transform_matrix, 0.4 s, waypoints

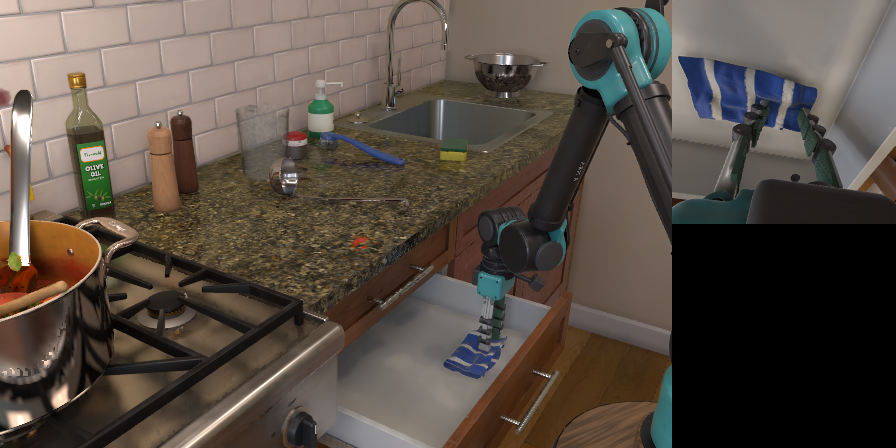R 731 -134 643, 0 0 -100, 41 -91 0, 46. Camera -126 761 1414, 79 -47 -39, -51 -86 0
matrix: 0.913 0.409 -0.002 0.731 0.409 -0.913 0.001 -0.134 -0.002 -0.002 -1.000 0.643; gripper: 0.046

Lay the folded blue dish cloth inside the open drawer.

matrix: 0.913 0.409 -0.002 0.730 0.409 -0.913 0.003 -0.134 -0.001 -0.004 -1.000 0.649
